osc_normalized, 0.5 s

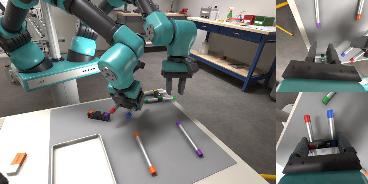R 705 -16 72, -20 41 -89, 91 41 -1, 80. L 809 107 118, 16 -14 -98, -67 -75 0, 31. Camera 1088 -352 398, -62 61 -49, 69 72 4

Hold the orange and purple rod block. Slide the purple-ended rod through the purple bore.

[0.011, 0.230, -0.287, 0.008, 0.003, -0.084, -0.49, 0.236, 0.242, -0.098, 0.010, 0.006, 0.035, 0.35]
